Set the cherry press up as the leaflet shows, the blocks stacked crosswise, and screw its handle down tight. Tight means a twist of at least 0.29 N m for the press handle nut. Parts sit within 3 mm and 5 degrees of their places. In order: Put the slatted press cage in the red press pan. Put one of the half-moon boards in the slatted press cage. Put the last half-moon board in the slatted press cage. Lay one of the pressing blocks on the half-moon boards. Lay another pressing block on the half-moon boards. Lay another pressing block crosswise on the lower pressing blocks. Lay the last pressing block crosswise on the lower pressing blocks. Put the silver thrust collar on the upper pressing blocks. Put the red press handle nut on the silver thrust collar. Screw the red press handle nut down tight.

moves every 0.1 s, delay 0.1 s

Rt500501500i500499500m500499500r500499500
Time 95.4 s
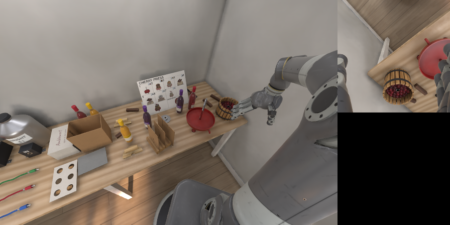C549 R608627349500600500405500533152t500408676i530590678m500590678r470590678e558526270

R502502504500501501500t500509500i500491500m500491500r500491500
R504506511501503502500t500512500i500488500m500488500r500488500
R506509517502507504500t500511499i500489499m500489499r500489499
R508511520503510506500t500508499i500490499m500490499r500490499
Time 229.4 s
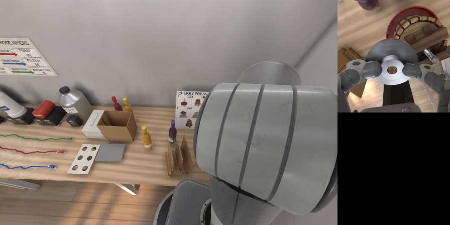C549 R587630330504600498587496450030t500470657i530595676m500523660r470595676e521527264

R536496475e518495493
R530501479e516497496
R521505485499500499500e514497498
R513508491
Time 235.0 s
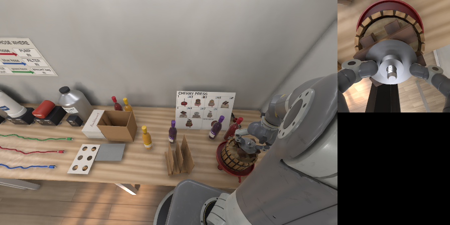C549 R602646320504600498587496451049t500463659i530615664m500535660r470615664e542523262

R499494500t500495503i500506495r500507495e499499494
R499489500t500496502i500503497e490500499
R500484500t500501498r500501499e483501502
R500486500t500504496i500503497e487501501
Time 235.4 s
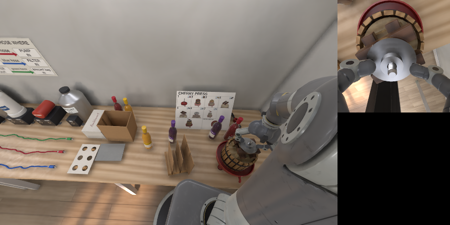C549 R602643320504600498587496451053t500459663i530620661m500535660r470624658e538523261

Ri500503497r500502498
Ri500503497r500503497
hold
R499500500i500503497
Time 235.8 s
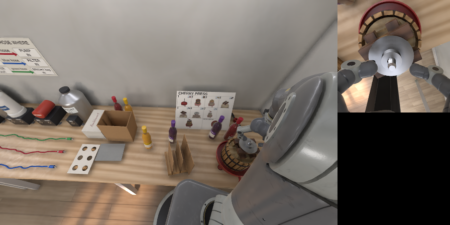C549 R602640320504600498587496451049t500463658i530618663m500535660r470622659e537523261

Ri500503497
Rt500500501i500503497m500500501r500504496
Rt500493509i500503498m500508508
Rt500475518i500507494m500526517
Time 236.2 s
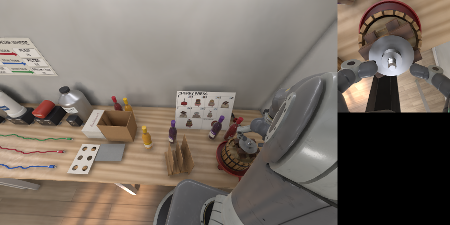C549 R602640320504600498587496451053t500461660i530616665m500537663r470622659e537523261

Rt500457518i500508493m500538517
Rt500458510i500509492m500540509
Rt500471502i500505496
Rt500486499i500505496m500516499
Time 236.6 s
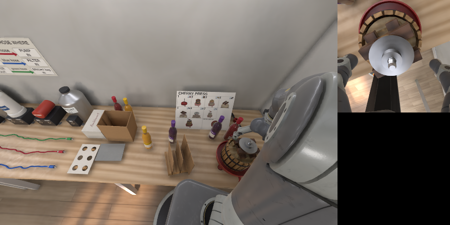C549 R602640320504600498587496451148t500413678i530622659m500585679r470622659e537523261

Rt500492498i500503497
hold
R500498500t500502499m500494500r500503498
R501491502t500510499m500488500
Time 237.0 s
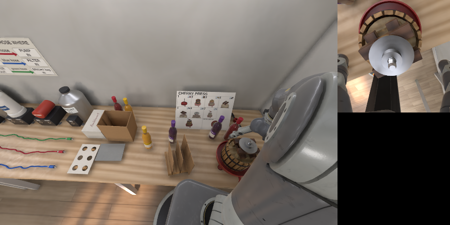C549 R602640320504600498587496451152t500410677i530622660m500588679r470623659e537523261

R502484505t500510499m500489499
R506479512t500509499m500490499
R509479519t500507499m500489499
R509486518500499500500t500507500m500488500
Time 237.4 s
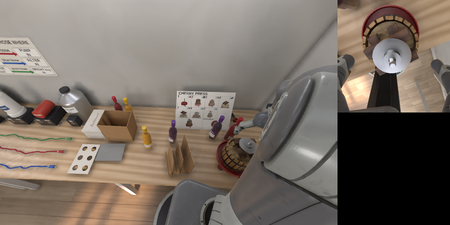C549 R604632325504600498587495451127t500422676i530621660m500573678r470624657e538523261

R507494515t500507500m500487500
R505497513501498500500t500507500m500487501
R506498514t500507499m500487500e491505522
R506498514501498500500t500508499m500488500e487507525
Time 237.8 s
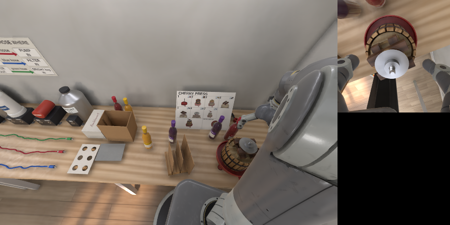C549 R607630331504600498588496453104t500430676i530621660m500557678r470625657e539525268

R506498514t500509500m500488500e490507523
R508499518501497499500t500509500m500489500e491509526
R514501529503492499500t500510500m500495500e496512534
R518504541504487499500t500510500m500496500
